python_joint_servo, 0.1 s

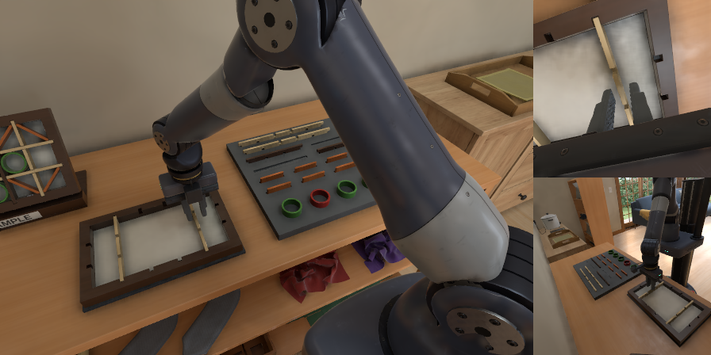R joints -30 53 77 0 49 30, 502 258 57, 0 0 -100, 1 -100 0, 22. Torso joints 524. Base. Camera 6 302 605, 67 -30 -68, -41 -91 0
arm.servo_j([-0.527, 0.927, 1.348, 0.003, 0.863, 0.518])
arm.gripper.move(0.022)
torso.move(0.524)
base.move(0.000, 0.000, 0.000)

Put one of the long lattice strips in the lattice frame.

arm.servo_j([-0.461, 0.902, 1.347, 0.002, 0.889, 0.340])
